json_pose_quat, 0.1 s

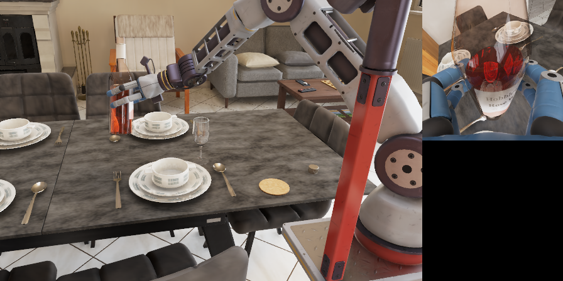R 886 576 993, 27 88 -39, 88 -39 -27, 57, tips 18 -37 146, 18 36 146, -18 39 146, -18 -41 146. Base. Camera -209 543 1346, 88 -22 -42, -23 -97 3
{"arm": {"position": [0.886, 0.576, 0.993], "rotation": [0.388, -0.737, -0.392, -0.389], "gripper": 0.057, "thumb": [0.018, -0.037, 0.146], "index": [0.018, 0.036, 0.146], "middle": [-0.018, 0.039, 0.146], "ring": [-0.018, -0.041, 0.146]}, "base": [0.000, 0.000, 0.000]}

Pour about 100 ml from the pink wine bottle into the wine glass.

{"arm": {"position": [0.861, 0.535, 1.000], "rotation": [0.440, -0.744, -0.379, -0.330], "gripper": 0.042, "thumb": [0.018, -0.007, 0.136], "index": [0.018, -0.010, 0.127], "middle": [-0.018, -0.008, 0.128], "ring": [-0.018, 0.005, 0.130]}}
